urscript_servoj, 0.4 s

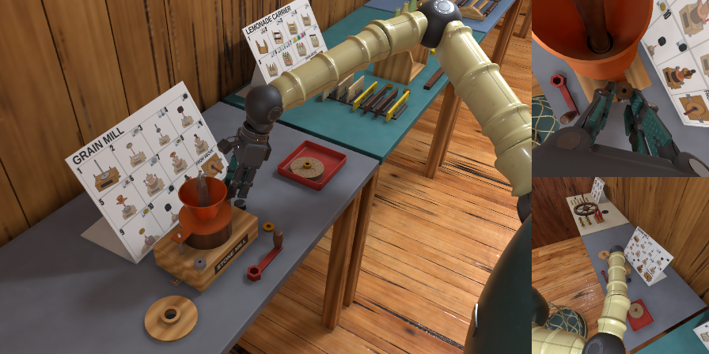R joints 127 48 55 110 -75 -60 20, 756 -203 144, 26 17 -95, 56 -83 0, 25. Torso joints 556. Base. Camera 398 615 903, 25 -73 -63, -95 -33 0
servoj([2.2149, 0.8417, 0.9567, 1.9128, -1.3164, -1.0468, 0.3432])
rq_move(198)
set_torso([0.556])
set_base([0.000, 0.000, 0.0000])

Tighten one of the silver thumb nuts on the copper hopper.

servoj([2.2768, 0.7666, 0.8878, 1.9520, -1.4091, -1.0578, 0.8938])
rq_move(255)
set_base([0.000, 0.000, -0.0004])
